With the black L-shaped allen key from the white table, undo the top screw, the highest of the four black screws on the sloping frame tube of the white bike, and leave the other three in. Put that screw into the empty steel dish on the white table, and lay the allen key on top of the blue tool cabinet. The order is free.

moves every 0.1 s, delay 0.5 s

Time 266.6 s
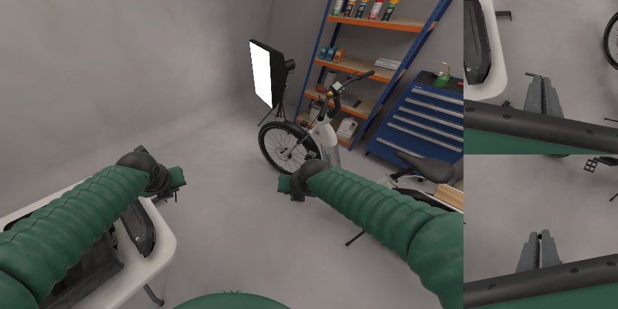C544 R553638348508589545599499483007e562547247 L454626343496588547594487531003e452546236 E500544

B473543565
B471544569
B471542568
B473538563
B477533554
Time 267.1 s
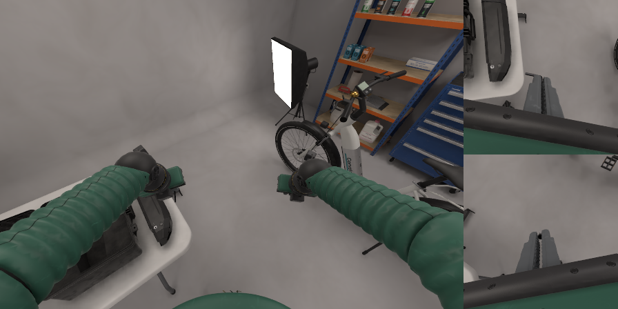C544 R550639347506589544599501483007e558547245 L451626342495588547594489532003e448546236 E500544

B483526542
B489517528
B495508513
B499507510
B499517522
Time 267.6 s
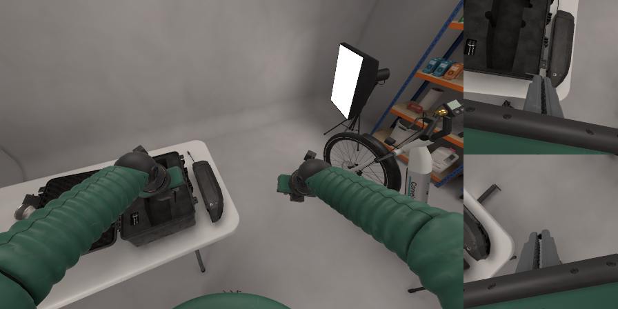C544 R552638347508589545599499483007e564547246 L454626342496588547594487531003e454546237 E500544

B496530538
B494541551
B493549561
B492553567
B491553569
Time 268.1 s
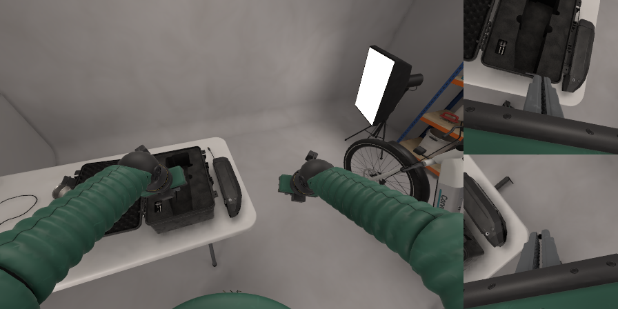C544 R552639347507589545599501483007e560547245 L454626342495588547594488531003e450546235 E500544

B491549566
B493543558
B494535547
B496525534
B498513518
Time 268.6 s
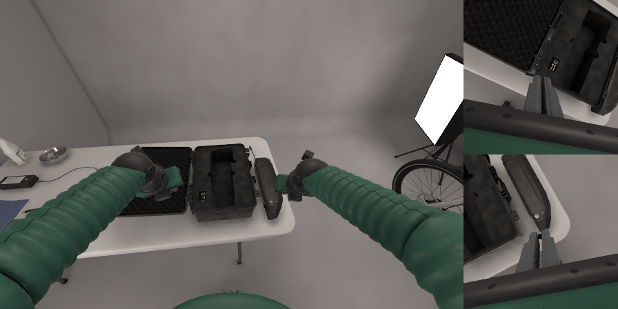C544 R550638347508589544599499483007e562547244 L452627342496588547594487532003e453546235 E500544

B501507510
B504512516
B507523531
B510535546
B512544558
